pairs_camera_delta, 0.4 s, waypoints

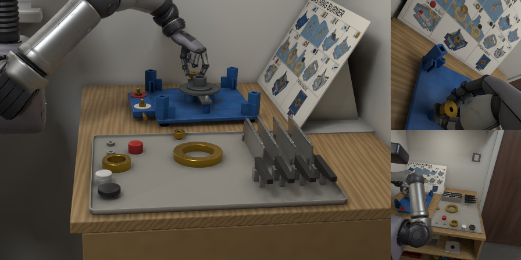R -5 -153 1733, -3 93 36, 92 16 -36, 21, tips 13 23 104, 20 56 106, 5 56 105, -9 36 47. Base. Camera 549, 2 -93 -36

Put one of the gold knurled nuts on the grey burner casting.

position x=+0 y=+1 z=-1 rotation rx=+0.8 ry=-41.7 rz=-15.8 grip=+26 thumb thumb_x=+0 thumb_y=-16 thumb_z=+0 index index_x=+0 index_y=+16 index_z=+0 middle middle_x=+0 middle_y=+16 middle_z=+0 ring ring_x=+0 ring_y=-1 ring_z=+4 | base forward=+0 left=+0 turn_left=+0.0
